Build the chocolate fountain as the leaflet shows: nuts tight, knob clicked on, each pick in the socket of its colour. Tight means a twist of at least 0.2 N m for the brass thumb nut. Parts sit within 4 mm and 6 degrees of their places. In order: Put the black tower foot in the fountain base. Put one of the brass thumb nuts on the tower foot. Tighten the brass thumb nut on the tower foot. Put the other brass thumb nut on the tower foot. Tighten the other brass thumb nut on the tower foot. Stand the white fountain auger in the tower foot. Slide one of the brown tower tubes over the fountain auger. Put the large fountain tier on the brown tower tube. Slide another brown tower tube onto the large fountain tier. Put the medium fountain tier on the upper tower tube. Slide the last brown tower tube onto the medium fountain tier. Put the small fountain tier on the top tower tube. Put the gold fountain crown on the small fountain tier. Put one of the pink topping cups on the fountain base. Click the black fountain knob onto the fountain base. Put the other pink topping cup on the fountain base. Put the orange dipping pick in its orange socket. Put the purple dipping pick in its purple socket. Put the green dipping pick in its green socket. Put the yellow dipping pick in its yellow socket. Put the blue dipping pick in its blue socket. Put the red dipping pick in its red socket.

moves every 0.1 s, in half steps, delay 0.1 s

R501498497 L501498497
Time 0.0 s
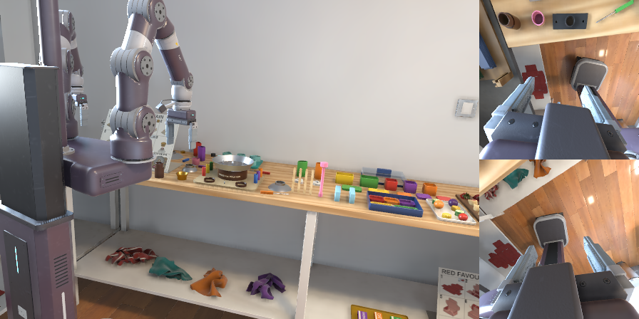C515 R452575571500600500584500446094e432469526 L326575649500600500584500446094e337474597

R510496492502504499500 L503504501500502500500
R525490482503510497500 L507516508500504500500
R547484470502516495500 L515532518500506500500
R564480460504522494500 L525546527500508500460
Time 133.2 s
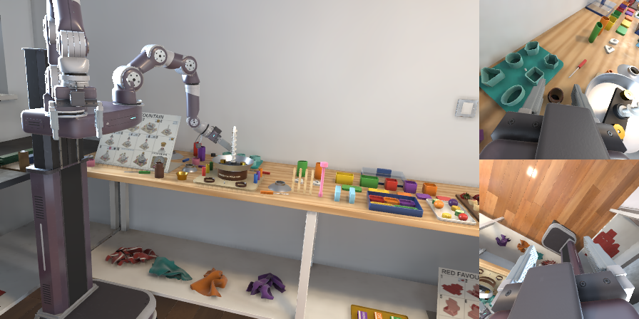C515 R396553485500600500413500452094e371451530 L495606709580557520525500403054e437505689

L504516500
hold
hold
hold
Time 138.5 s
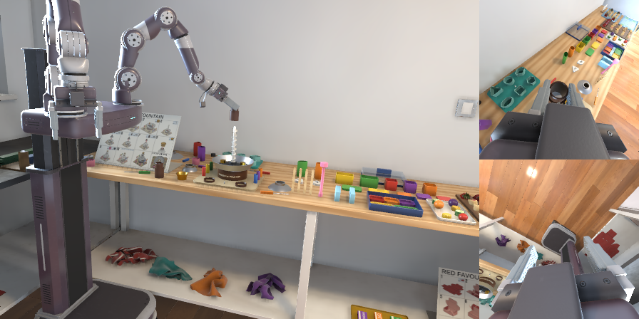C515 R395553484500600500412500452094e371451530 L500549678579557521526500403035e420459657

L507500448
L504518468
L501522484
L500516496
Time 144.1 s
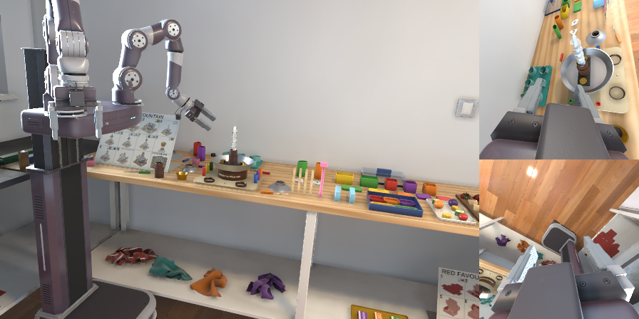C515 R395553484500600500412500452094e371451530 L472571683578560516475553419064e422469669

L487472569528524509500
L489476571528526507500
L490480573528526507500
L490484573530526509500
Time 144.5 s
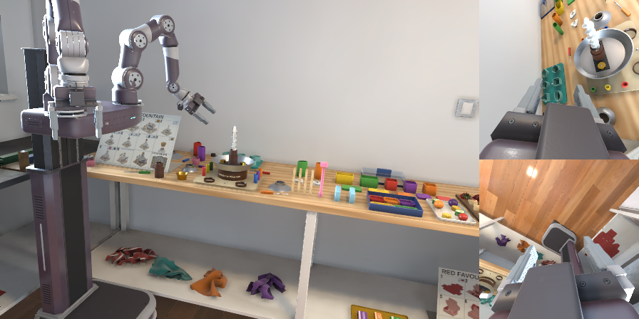C515 R395553484500600500412500452094e371451530 L470566698578562513458566438064e413464676

L488486573530526509500
L488488573528526507500
L486492573528526507500
L483494571528526507500
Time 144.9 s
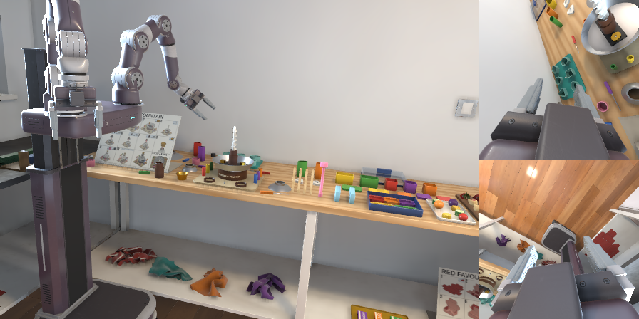C515 R395553485500600500413500452094e371451530 L468564711577563512446574460064e408464682

L481498571528526507500
L479500569528526505500
L475504569528526505500
L473508567528526505500
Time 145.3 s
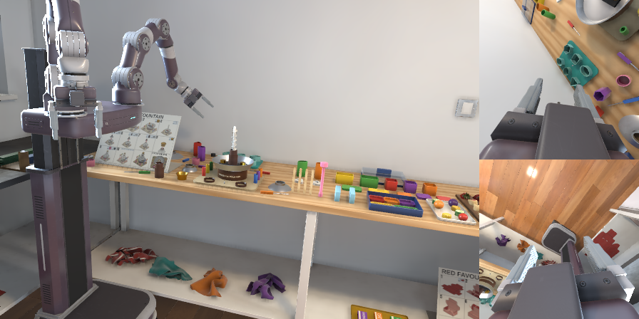C515 R395553485500600500413500452094e371451530 L464564726576564510437577487064e405467690

L469512564528526507500
L465514562528526507500
L459520558528526505500
L454524552528526505500
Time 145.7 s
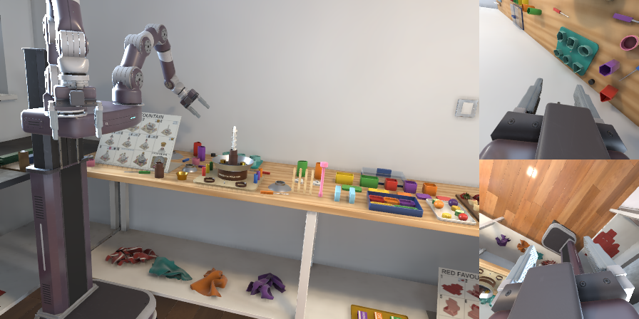C515 R395553485500600500413500452094e371451530 L457567742575566508434573519064e401472698

L452526546528526505500
L450530540528528505500
L448534535526528505500
L445538529526526505500
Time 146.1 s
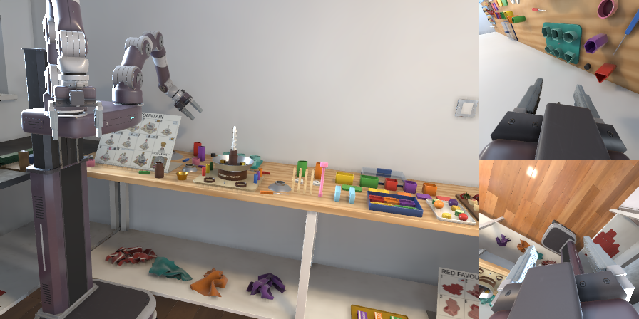C515 R395553485500600500412500452094e371451530 L447573751575566506439564546064e395480706

L445542523528526505500
L445544519528528505500
L445544515528528505500
L444546511526528505500
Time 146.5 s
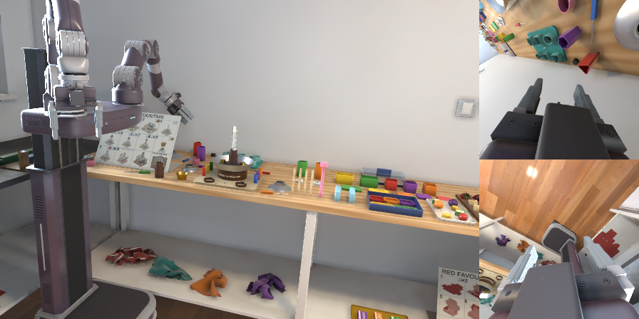C515 R395553485500600500412500452094e371451530 L435582757574568504449551569064e389488711

L446550505526528503500
L448552503526528503500
L452554500528528503500
L454556496528528503500
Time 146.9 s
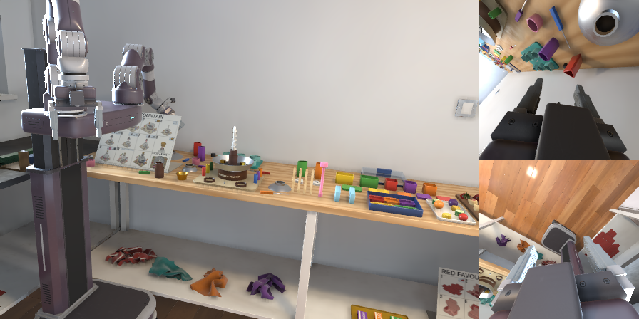C515 R395553485500600500412500452094e371451530 L424593758573568502465535587064e382498715

L458560494526528505500
L464562494526528505500
L470566493526528503500
L476566493526528503500
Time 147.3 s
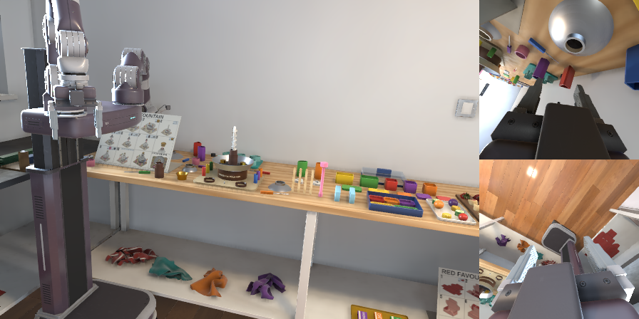C515 R395553485500600500412500452094e371451530 L416606758572570500484516597064e377509717

L484560495522524503500
L492550496518518501500
L498534496510510502500
L500518498
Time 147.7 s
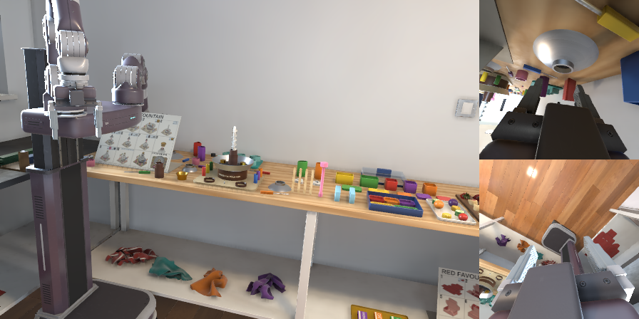C515 R395553485500600500412500452094e371451530 L412619757571570499500501600064e374521718

L502508498
hold
hold
hold
hold
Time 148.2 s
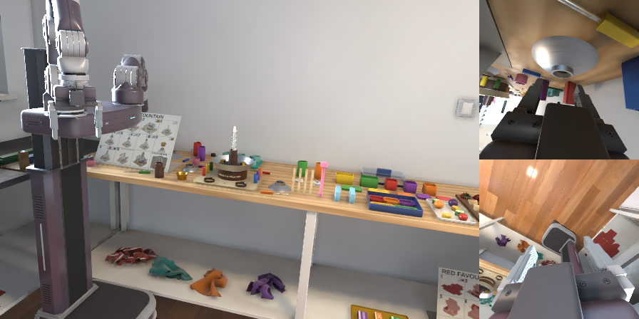C515 R395553485500600500412500452094e371451530 L413620757571571499501501600064e375523718

hold
L502496498
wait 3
L506508498502500500500
L510516500
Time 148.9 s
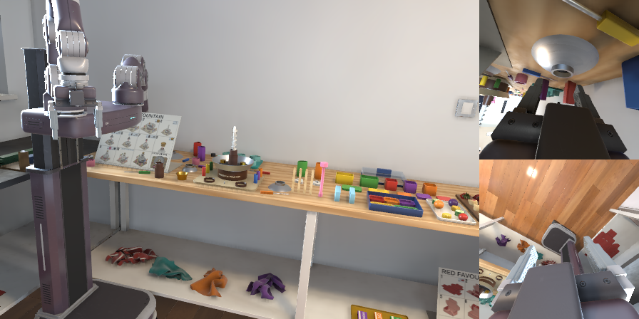C515 R395553485500600500412500452094e371451530 L413620757571571499500501600064e375523718

L510522500
L506522500
L502518498502500500500
L500514500
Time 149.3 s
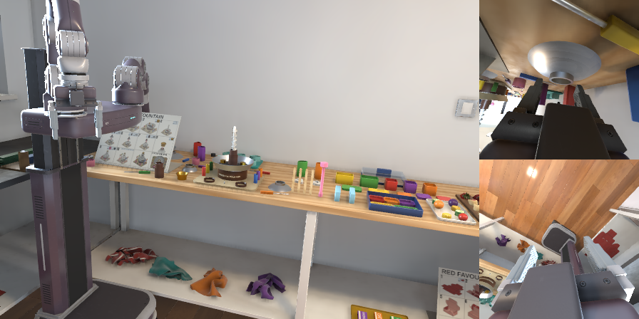C515 R395553485500600500413500452094e371451530 L415625757571571499501500600064e376527719

hold
hold
hold
L500498498500500500473
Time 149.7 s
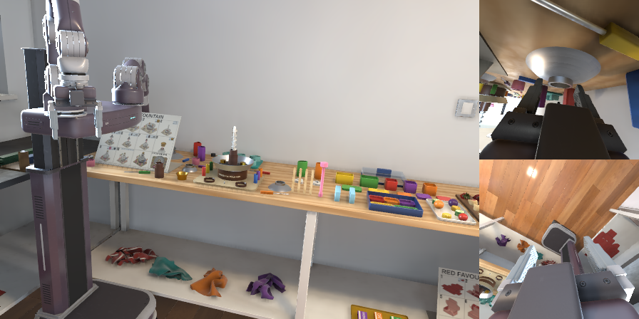C515 R395553485500600500412500452094e371451530 L415627757571571500501499600064e376529718

hold
hold
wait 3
L500486498
L502472498
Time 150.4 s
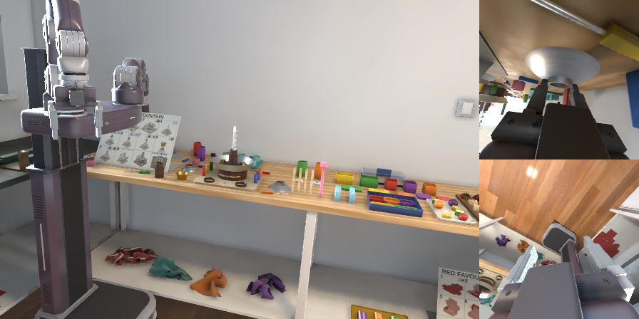C515 R395553485500600500412500452094e371451530 L415627757571571500501500600045e376529718

L504448498500502500500
L508428498500506500500
L522408495500508500500
L538398492500510500500
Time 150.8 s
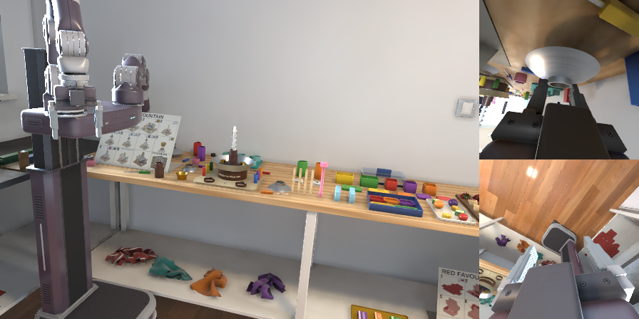C515 R395553485500600500412500452094e371451530 L415617757571571499502499600045e376520718

L555400485500512500500
L567408483498512498500
L577414478498512498500
L581420472500512500500
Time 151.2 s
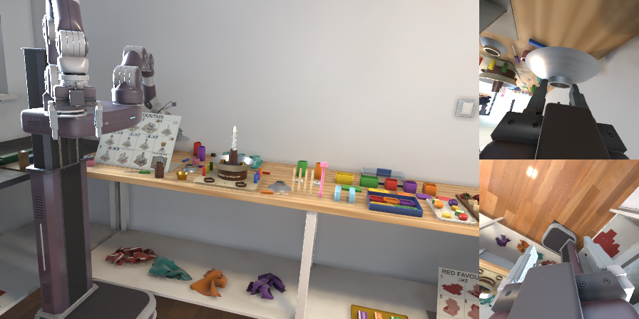C515 R395553485500600500412500452094e371451530 L426598755570571494509500600045e383503716

L584428466500512500500
L586434462500510498500
L588438456500510498500
L586442450500512498500
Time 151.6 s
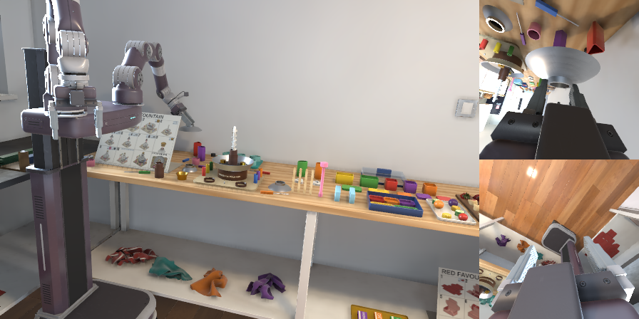C515 R395553485500600499413500452094e371451530 L441585749569571489516500599045e394491710

L585446444500512498500
L583448440500512500500
L581452436500510500500
L579454432500510498500
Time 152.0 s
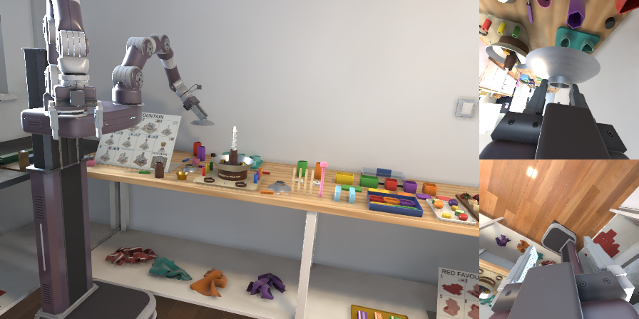C515 R395553485500600500412500452094e371451530 L461572737568571483525500597045e404482703

L574458424498512498500
L572460420498512500500
L568462417500510500500
L564464413500510498500
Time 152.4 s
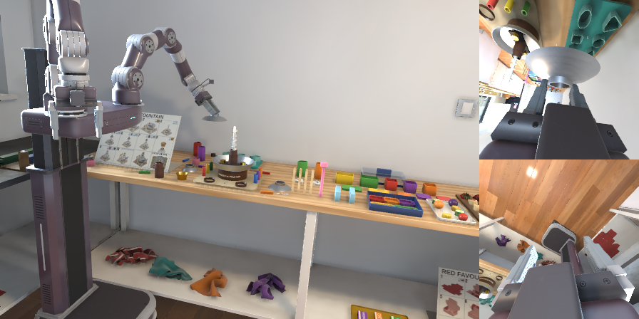C515 R395553485500600500412500452094e371451530 L477564722567571477532500595045e412475693

L560468407500512498500
L555470403500512498500
L549474399498510500500
L545478398498510500500
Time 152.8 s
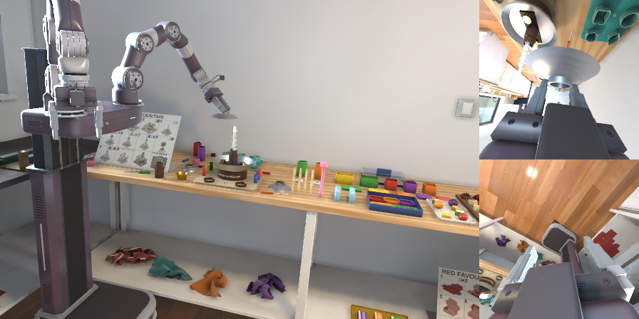C515 R396553485500600500412500452094e371451530 L490558703565571473539499592045e418469683

Re500502500 L541482394500512498500e522478453
L535486394500512498500
L525496403498510500500
L518504415498508500500
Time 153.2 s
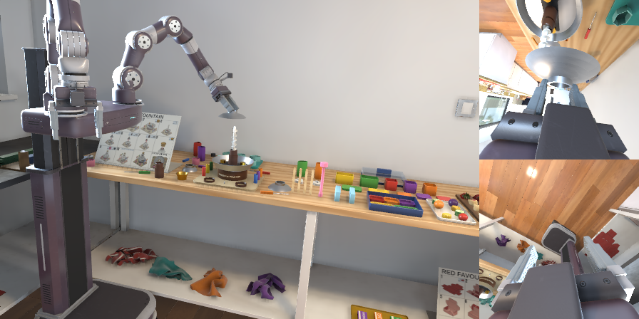C515 R396553485500600500412500452094e371451530 L499554681563571468546500589045e422465672

L511516439500506500500
L504524462500506500500
L499522484
L498516496
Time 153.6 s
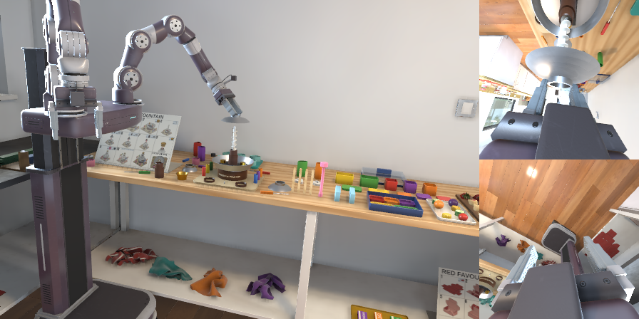C515 R396553484500600500413500452094e371451530 L502557667561571465550500587045e425466667

hold
hold
hold
hold
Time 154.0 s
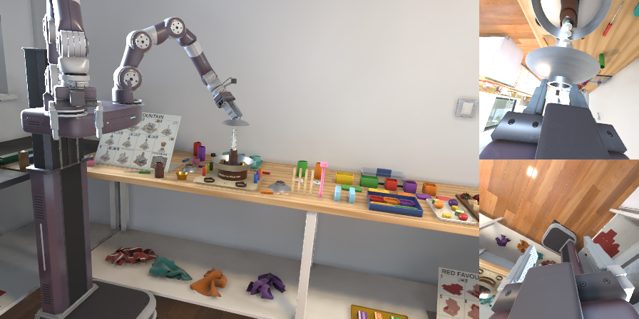C515 R396553485500600500412500452094e371451530 L502560667561571464550500586045e426467667

hold
L496498502
L494498502
hold
hold
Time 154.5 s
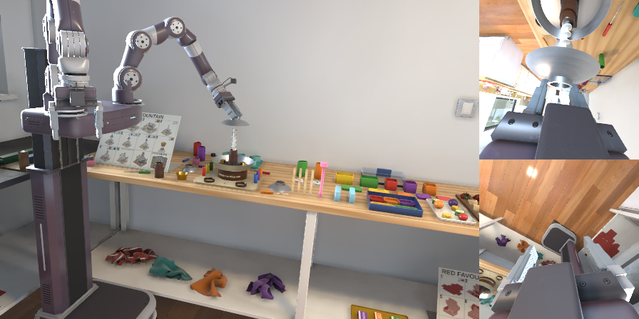C515 R396553485500600500412500452094e371451530 L502560667561571464550500586045e426467667

hold
Re496508506 L498502498500500498500
L496510496
L494520496
L496526498
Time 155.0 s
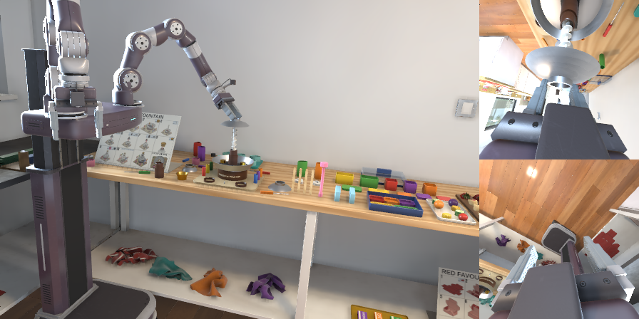C515 R396554485500600500412500452094e370452531 L501561667561570464550500586045e426468667

L498534500
L498538500
L498548500
L498558500
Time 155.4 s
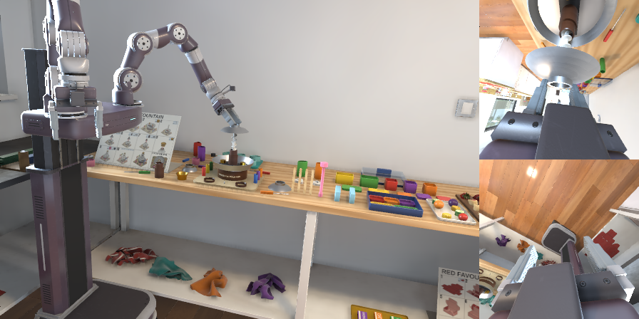C515 R396553485500600500412500452094e370452531 L501570666561570464550500586045e429473669

L498564500
L498564500
L496562500
L496560500
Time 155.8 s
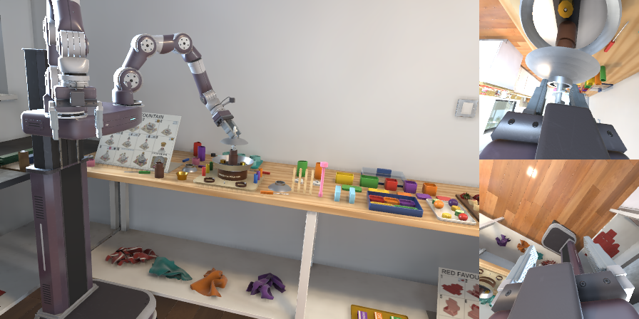C515 R396553485500600500413500452094e370452531 L502583666561570464551500586045e434482671

L496546500
L496530500
L496512498
L498500500
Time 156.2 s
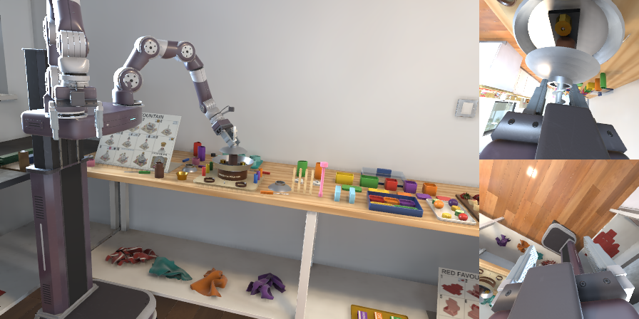C515 R396553485500600500412500452094e370452531 L501593666561570464550500586045e437491673

hold
hold
L498500500
L498504502502500500500
L496508502
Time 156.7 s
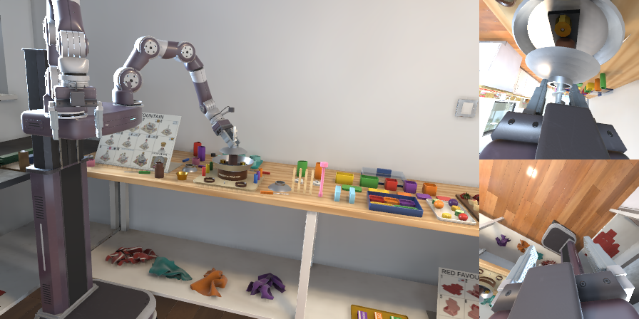C515 R396553485500600500412500452094e370452531 L501593666562570464550500586045e437491673

L496510500
L496510500
L498510500
L498508500
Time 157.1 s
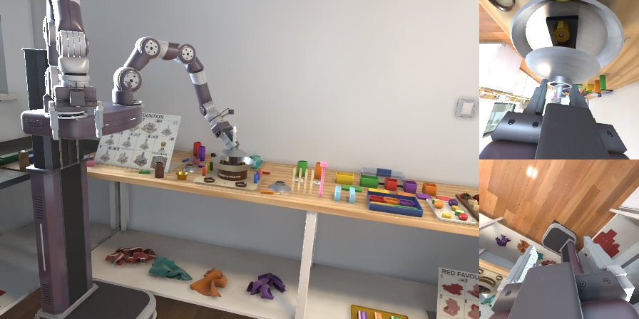C515 R396553485500600500412500452094e370452531 L501596667561571465550499586045e438493673

L498508500
L498510500
L496510500
L498508500
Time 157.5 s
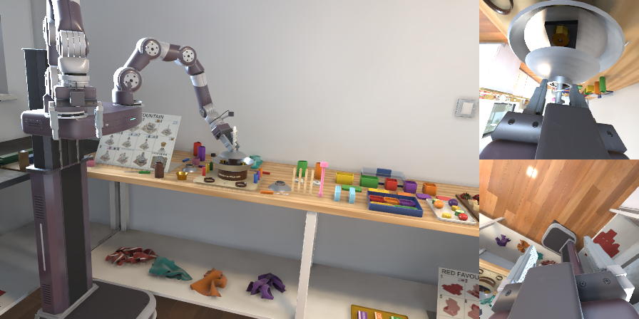C515 R396553485500600500412500452094e370452531 L501598667561571465550499586045e438495674

L498508498
L498508498
L496510498
L496508500
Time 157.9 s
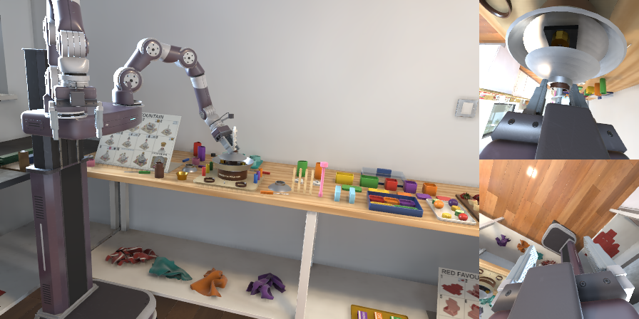C515 R396553485500600500412500452094e370452531 L501600666561571465550499586045e439497674

L498506500
hold
hold
hold
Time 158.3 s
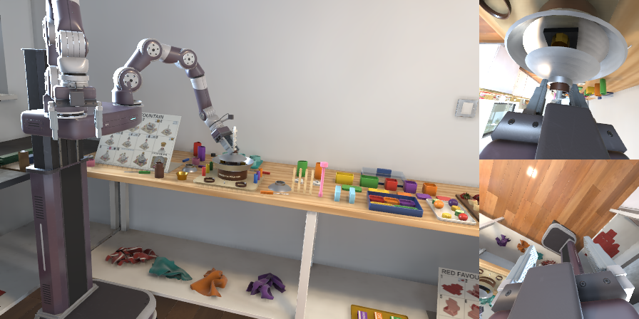C515 R395553484500600500412500452094e370452531 L501601666562570465550499586045e439499674

L498502500502500500513
hold
L498500500500500500500
hold
hold
